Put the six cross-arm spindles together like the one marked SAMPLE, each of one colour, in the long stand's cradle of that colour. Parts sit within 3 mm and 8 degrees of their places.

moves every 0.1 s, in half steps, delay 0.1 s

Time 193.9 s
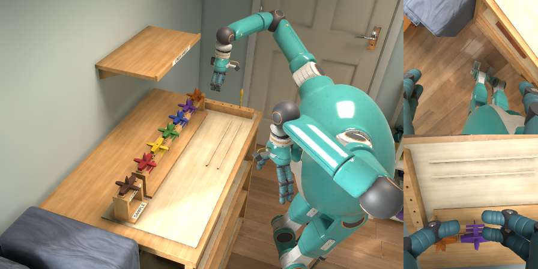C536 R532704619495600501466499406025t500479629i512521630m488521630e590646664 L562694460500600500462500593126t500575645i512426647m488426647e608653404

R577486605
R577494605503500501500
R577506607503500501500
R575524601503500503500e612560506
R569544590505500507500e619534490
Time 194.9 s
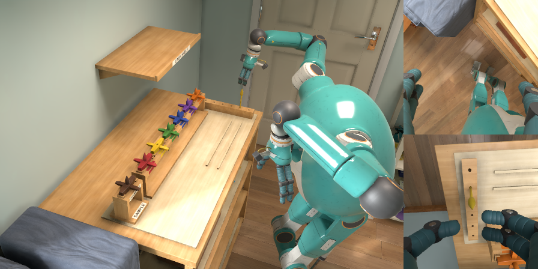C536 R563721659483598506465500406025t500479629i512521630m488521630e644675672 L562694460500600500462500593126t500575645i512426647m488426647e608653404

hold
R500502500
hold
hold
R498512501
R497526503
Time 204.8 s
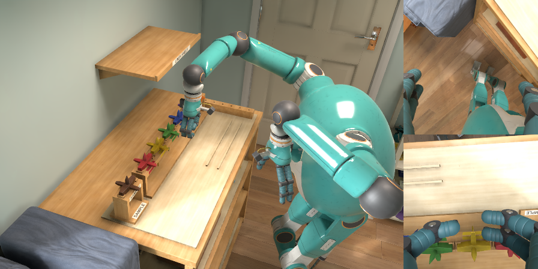C536 R502709538499600500465500406025t500478629i512521630m488520630e543648601 L562694460500600500462500593126t500575645i512426647m488426647e608653404

Re501498497
hold
hold
hold
hold
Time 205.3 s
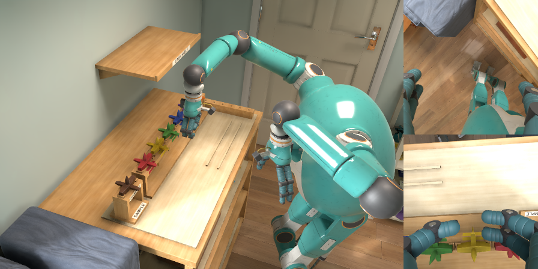C536 R502709538500600500465500406025t500478629i512521630m488520630e544646601 L562694460500600500462500593126t500575645i512426647m488426647e608653404

hold
hold
hold
hold
hold
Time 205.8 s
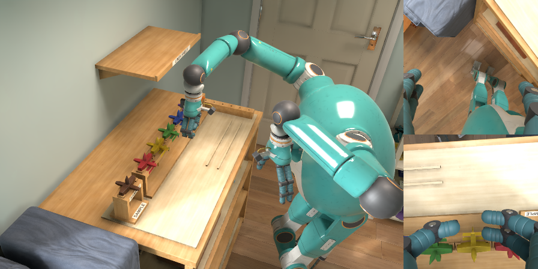C536 R502709538500600500465500406025t500478629i512521630m488520630e544646601 L562694460500600500462500593126t500575645i512426647m488426647e608653404

done
